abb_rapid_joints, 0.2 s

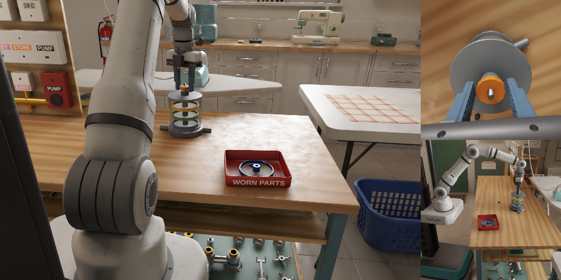R joints -13 35 74 0 70 -158, 670 141 169, 0 0 -100, -16 -99 0, 42. Torso joints 405. Base. Camera -239 -246 431, 86 28 -43, 31 -95 2
MoveAbsJ [-13.0,35.4,74.0,0.1,70.4,-157.9], vmax, fine, tool0;
g_MoveTo 41.9;
Set_torso [404.6];
Set_base [0.0,0.0,0.0];

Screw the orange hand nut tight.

MoveAbsJ [-12.9,35.4,73.9,0.1,70.5,-165.0], vmax, fine, tool0;
Set_base [0.1,0.0,0.0];
